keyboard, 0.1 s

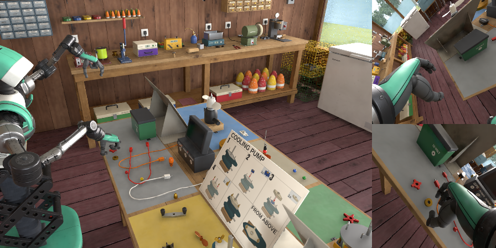R -386 792 1216, 0 100 0, 68 0 74, 24, tips 16 19 106, 16 74 107, 6 44 74, -10 40 66, -22 39 59. L -544 512 1618, -1 100 0, -91 0 -41, 66, tips 15 -6 124, 23 -88 125, 6 -87 126, -10 -40 66, -22 -39 60. Base. Camera 1657, -1 46 89, 100 1 0

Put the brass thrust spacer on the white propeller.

-
